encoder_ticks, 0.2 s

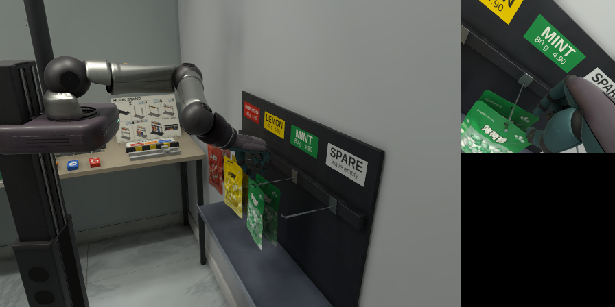R joints -25 95 -81 108 -31 -94 78, 569 -138 1152, 26 7 -96, 92 28 27, 8, tips 15 30 124, 15 63 125, 6 44 74, -10 41 66, -21 39 60. Torso joints 977. Camera 438 -947 1522, 7 93 -36, 100 -8 0
1766,3126,1123,3277,1695,978,2934,8,15,30,124,15,63,125,6,44,74,-10,41,66,-21,39,60,977

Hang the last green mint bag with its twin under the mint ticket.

1769,3123,1125,3288,1698,965,2927,20,16,18,124,15,75,125,6,44,74,-10,41,66,-22,39,60,977
